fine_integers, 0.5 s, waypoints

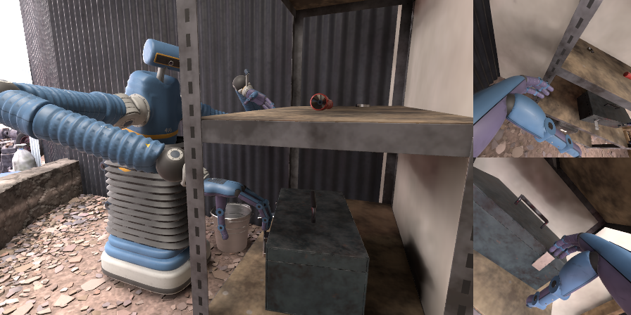R 800 -588 147, 40 4 -92, 91 10 40, 100, tips 15 -16 141, 23 98 143, 6 99 142, -10 100 137. L 601 91 420, 28 -83 -48, -82 -46 32, 116, tips 15 27 139, 23 -111 142, 6 -111 142, -11 -111 137. Camera 1031 -1158 454, -39 90 -20, 92 40 -1
79957,-58775,14738,18899,21079,4392,9996,1510,-1624,14135,2276,9849,14265,598,9895,14212,-1046,9994,13740,60063,9135,42012,20037,-9299,8989,11620,1506,2677,13883,2305,-11080,14220,602,-11079,14211,-1055,-11149,13747

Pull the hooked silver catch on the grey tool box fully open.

79816,-58856,13153,18899,21058,4404,10028,1519,-1649,14130,2273,9867,14264,599,9930,14213,-1051,10013,13742,60059,9183,42014,20022,-9294,9002,11620,1505,2676,13883,2306,-11080,14220,602,-11079,14211,-1055,-11149,13747
